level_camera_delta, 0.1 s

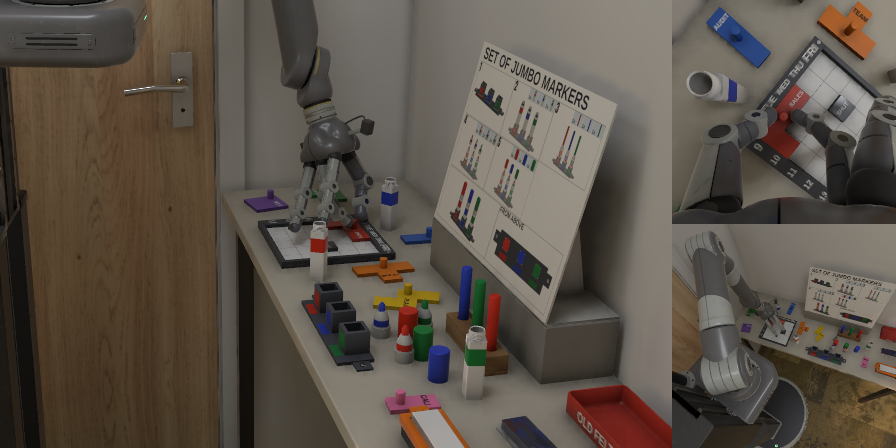R 47 649 1804, 33 89 -31, -62 -4 -78, 18, tips 0 -22 176, 30 118 163, 0 20 178, -30 125 157. Base. Camera 691, 1 35 94, 100 -3 0

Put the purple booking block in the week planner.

R500496500500500500502t500499500i500504496m500502500r500500500 B500500500
